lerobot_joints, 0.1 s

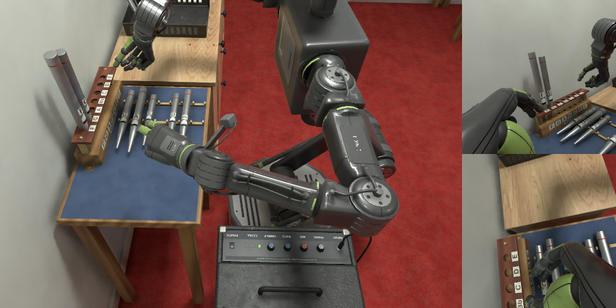R joints 99 19 -90 88 -108 98 30, 580 -72 1005, 76 19 -62, -38 -64 -67, 28, tips 15 26 124, 23 68 126, 6 68 125, -10 40 67, -21 39 60. L joints 97 90 -91 113 139 -37 -21, 442 276 1050, 14 -63 -76, -82 36 -45, 69, tips 15 -5 124, 24 -88 126, 6 -89 125, -10 -40 66, -21 -39 60. Torso joints 360. Base. Camera 356 858 1717, -8 -61 -79, -99 11 1
{"right_j1.pos": 99.4, "right_j2.pos": 18.6, "right_j3.pos": -89.5, "right_j4.pos": 88.3, "right_j5.pos": -107.6, "right_j6.pos": 98.2, "right_j7.pos": 29.6, "right_grip.pos": 29, "right_thumb_x.pos": 15.3, "right_thumb_y.pos": 25.5, "right_thumb_z.pos": 124.2, "right_index_x.pos": 23.5, "right_index_y.pos": 68.2, "right_index_z.pos": 125.6, "right_middle_x.pos": 6.2, "right_middle_y.pos": 68.4, "right_middle_z.pos": 125.2, "right_ring_x.pos": -9.9, "right_ring_y.pos": 40.2, "right_ring_z.pos": 66.6, "right_little_x.pos": -21.3, "right_little_y.pos": 39.1, "right_little_z.pos": 60.0, "left_j1.pos": 96.8, "left_j2.pos": 90.4, "left_j3.pos": -91.3, "left_j4.pos": 112.6, "left_j5.pos": 138.7, "left_j6.pos": -36.7, "left_j7.pos": -20.7, "left_grip.pos": 71, "left_thumb_x.pos": 14.7, "left_thumb_y.pos": -4.9, "left_thumb_z.pos": 124.2, "left_index_x.pos": 23.7, "left_index_y.pos": -88.5, "left_index_z.pos": 125.5, "left_middle_x.pos": 6.0, "left_middle_y.pos": -88.6, "left_middle_z.pos": 125.4, "left_ring_x.pos": -9.9, "left_ring_y.pos": -40.3, "left_ring_z.pos": 65.7, "left_little_x.pos": -21.5, "left_little_y.pos": -38.9, "left_little_z.pos": 59.8, "t1.pos": 359.8, "forward.pos": 0.0, "left.pos": 0.0, "turn_left.pos": 0.0}

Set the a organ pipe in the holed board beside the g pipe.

{"right_j1.pos": 96.5, "right_j2.pos": 22.0, "right_j3.pos": -87.1, "right_j4.pos": 89.3, "right_j5.pos": -103.8, "right_j6.pos": 97.6, "right_j7.pos": 33.9, "right_grip.pos": 29, "right_thumb_x.pos": 15.4, "right_thumb_y.pos": 25.2, "right_thumb_z.pos": 124.3, "right_index_x.pos": 23.4, "right_index_y.pos": 68.1, "right_index_z.pos": 125.6, "right_middle_x.pos": 6.2, "right_middle_y.pos": 68.3, "right_middle_z.pos": 125.2, "right_ring_x.pos": -9.9, "right_ring_y.pos": 40.2, "right_ring_z.pos": 66.6, "right_little_x.pos": -21.1, "right_little_y.pos": 39.1, "right_little_z.pos": 60.1, "left_j1.pos": 96.8, "left_j2.pos": 90.4, "left_j3.pos": -91.3, "left_j4.pos": 112.6, "left_j5.pos": 138.7, "left_j6.pos": -36.7, "left_j7.pos": -20.7, "left_grip.pos": 72, "left_thumb_x.pos": 14.7, "left_thumb_y.pos": -5.0, "left_thumb_z.pos": 124.2, "left_index_x.pos": 23.6, "left_index_y.pos": -88.5, "left_index_z.pos": 125.5, "left_middle_x.pos": 6.0, "left_middle_y.pos": -89.0, "left_middle_z.pos": 125.4, "left_ring_x.pos": -9.9, "left_ring_y.pos": -40.3, "left_ring_z.pos": 65.3, "left_little_x.pos": -21.3, "left_little_y.pos": -38.8, "left_little_z.pos": 59.8, "t1.pos": 359.8, "forward.pos": 0.0, "left.pos": 0.0, "turn_left.pos": 0.0}
